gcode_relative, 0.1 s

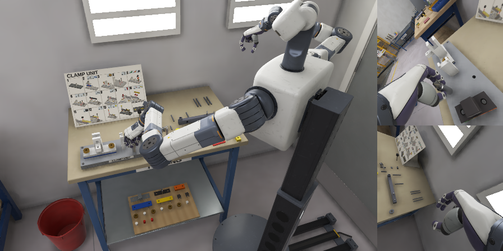R 450 -401 386, 0 -1 -100, 99 17 0, 36, tips 15 21 124, 24 72 125, 6 72 125, -10 40 66, -22 39 59. L 597 310 77, 0 3 -100, -50 -87 -3, 13, tips 15 -32 124, 25 -61 125, 6 -59 125, -10 -43 56, -22 -42 51. Base. Camera -261 879 1015, 51 -58 -63, -74 -67 2

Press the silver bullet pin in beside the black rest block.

T1 G91 G1 X0.0 Y0.0 Z0.0 A0.0 B0.0 C0.0 S35.7
T2 G91 G1 X0.5 Y-0.3 Z-2.0 A0.0 B0.0 C0.0 S0.0
